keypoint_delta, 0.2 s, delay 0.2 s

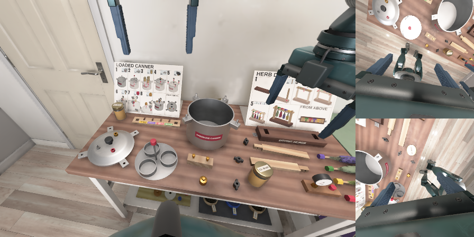R 255 195 242, 0 100 1, 41 1 -91, 110. L -39 76 301, 0 100 0, 100 0 6, 110. Base. Camera 574, 0 65 76, 100 0 0

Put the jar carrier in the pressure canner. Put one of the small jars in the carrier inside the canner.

R499500500501500500501499500 L499500501500500499500501499 B606496589
